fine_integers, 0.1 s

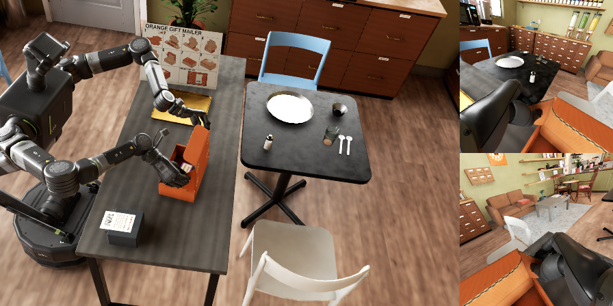R 698 -133 177, 61 38 -69, 57 -82 6, 0, tips 14 39 123, 17 51 125, 5 51 125, -12 51 121, -28 49 109. L 709 126 177, 58 -42 -70, -63 -78 -6, 0, tips 14 -41 123, 21 -52 125, 4 -54 125, -12 -57 121, -28 -50 110. Base. Camera 887 -1056 1385, -3 67 -74, 97 19 13
69810,-13288,17734,-25993,-8437,-11300,0,1387,3870,12332,1687,5079,12482,455,5126,12470,-1246,5145,12115,-2776,4920,10936,70852,12561,17675,25510,-9373,11090,0,1435,-4097,12344,2085,-5248,12516,359,-5447,12503,-1212,-5654,12121,-2754,-5024,10951,0,0,0

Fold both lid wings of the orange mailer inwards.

69179,-11528,17506,-26566,-7305,-11437,0,1867,6326,11171,1979,3528,11786,434,4471,12190,-1208,4822,11942,-2771,4915,10936,70227,10785,17554,26050,-8232,11316,0,1887,-6574,11257,1934,-3685,11893,427,-4578,12114,-1212,-5354,12021,-2760,-5017,10950,-2,1,-1
